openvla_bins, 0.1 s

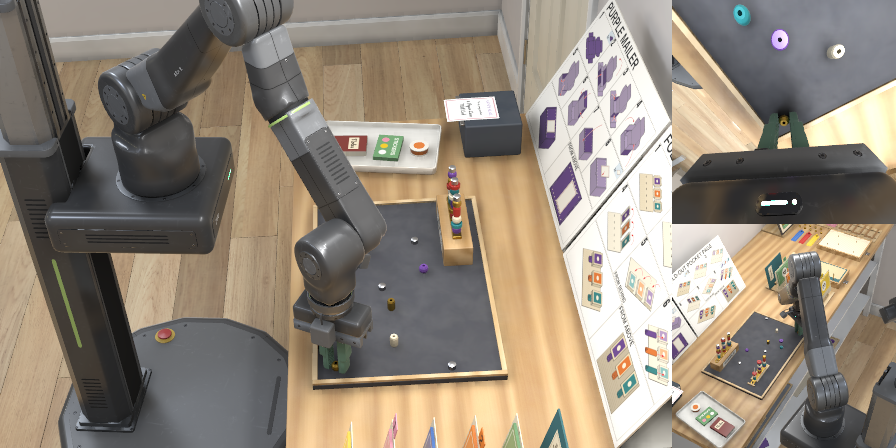R 1 214 1651, 6 77 64, 90 24 -37, 15. Camera 1244, -6 -77 -64

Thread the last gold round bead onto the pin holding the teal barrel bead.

128 124 125 128 128 128 1
